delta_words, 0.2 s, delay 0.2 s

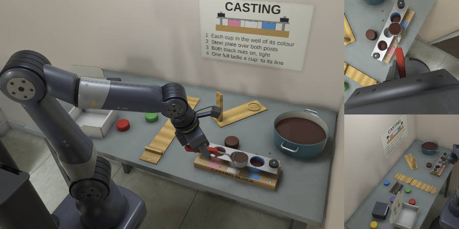R 30 656 636, 32 94 11, 31 0 -95, 19. Base. Camera 824, -6 62 78, 99 10 0

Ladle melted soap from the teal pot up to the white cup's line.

R right 6 up 12 away 8 tipnear 15 ccw 9 tipright 1 close 12 B500500500
